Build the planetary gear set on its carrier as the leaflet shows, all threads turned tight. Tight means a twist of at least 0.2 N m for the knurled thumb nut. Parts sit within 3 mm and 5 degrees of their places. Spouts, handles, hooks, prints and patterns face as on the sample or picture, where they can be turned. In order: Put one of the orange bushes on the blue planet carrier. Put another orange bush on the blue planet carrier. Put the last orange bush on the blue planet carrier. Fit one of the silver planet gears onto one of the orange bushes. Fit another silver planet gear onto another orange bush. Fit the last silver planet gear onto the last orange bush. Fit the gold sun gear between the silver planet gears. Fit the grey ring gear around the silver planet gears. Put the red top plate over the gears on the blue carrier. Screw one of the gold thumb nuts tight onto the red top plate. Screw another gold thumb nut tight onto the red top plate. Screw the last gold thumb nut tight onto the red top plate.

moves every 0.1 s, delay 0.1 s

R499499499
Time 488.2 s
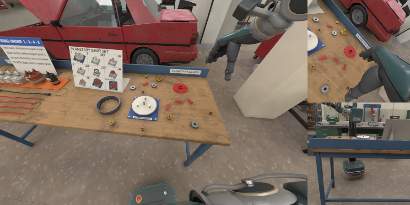C548 R558548336500600499483501599096t515488623i521606624m504606625r487607622l472604602e614514250 E491548

hold
Ri501500500r500489501l500498501
Ri502500500m501500500r500458494l502476507
Rm502500500r502437467l506446496
Rm502500500r503452448l507440467
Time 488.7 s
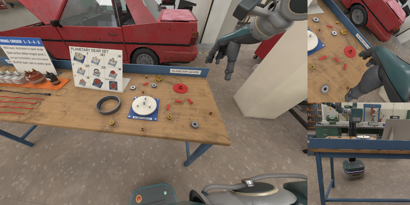C548 R558548336500600499483501599096t515488623i523605624m505606625r487574619l473587608e614514250 E491548

Ri501500500l505464455
Rl501491467
Rl500501485
Ri500498501r500500495
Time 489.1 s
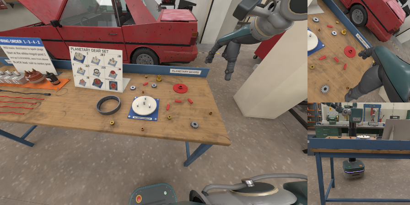C548 R558548336500600499483501599096t515488623i524605624m506606625r490540571l479538566e614514250 E491548

R500505495500498500500t500506501i500491501m500494500l500501497
R501512489500496500500t500511501i500486501m500488500
R502519485500493500500t500511501i500488500m500488500
R502523483500492500500t500512500i500490500m500488500
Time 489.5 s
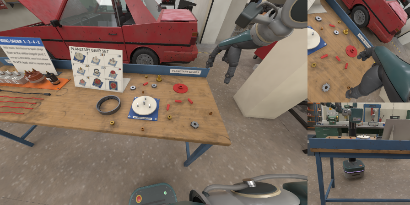C548 R558551334500600499479501598084t515496624i524593626m506597625r490540566l478539559e616518249 E491548

R502525483500491500500t500512500i500489500m500488500e516549500
R499527484500490499500t500512500i500489500m500488500e511536493
R493534484500487499500t500512500i500489500m500488500e505514482
R487540485500485500500t500511500i500488500m500488500
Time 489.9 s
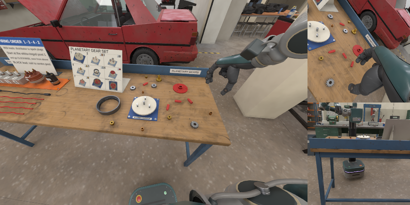C548 R558563327500600500465500594055t515511624i524579626m506582625r490540566l478539559e622535248 E491548

R482540491500483500500t500510500i500494500m500489500
R477537499500482500500t500508500i500495500m500495500
R470536507500482500500t500503500m500497500
R464535511500482500500m500499500
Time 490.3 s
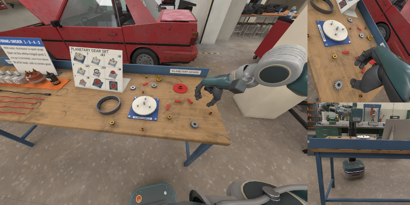C548 R551579325500600500442500582032t515523624i524570626m506571625r490540566l478539559e623539247 E491548

R458533510500483500500t500506499i500496499m500495499r500500499
R455531507500483500500t500502500i500500499m500499500r500501500
R453528504500483500500i500501500e476556546
R451525500500482500500
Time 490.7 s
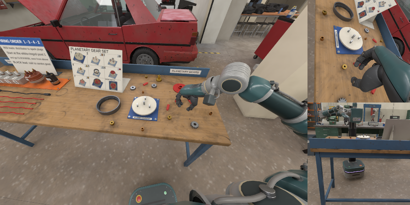C548 R533594328500600499423500564027t515526624i524568625m506568625r490540566l478539559e619565268 E491548

R450523497501482500500
R450523494501483500500
R450521493500484500500
R449520492500484500500
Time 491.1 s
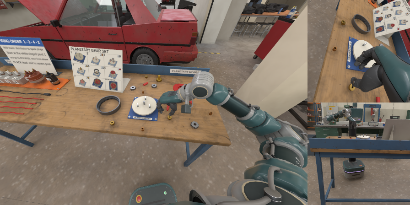C548 R512604327500600500409500542029t515525624i524569625m506569625r490541566l478539559e606583285 E491548

R449520491500484500500
R451520491500484500500
R458520493500487501500
R468521494501490501500
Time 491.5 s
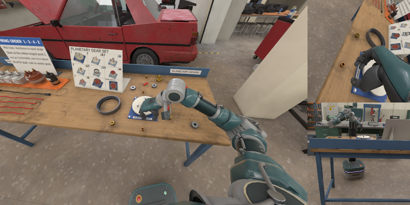C548 R494611324501600500402501522029t515525624i524569625m506569625r490541566l478539559e589594297 E491548

R482521495
R493518497500498500500
R499510499
R499503500
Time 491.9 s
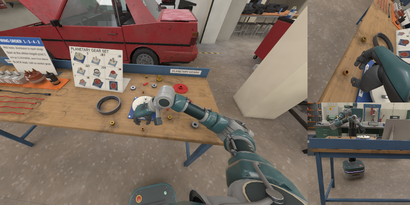C548 R485620322500600500401500513029t515525624i524569625m506569625r490541566l478539559e582599298 E491548

hold
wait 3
R499499498
hold
hold
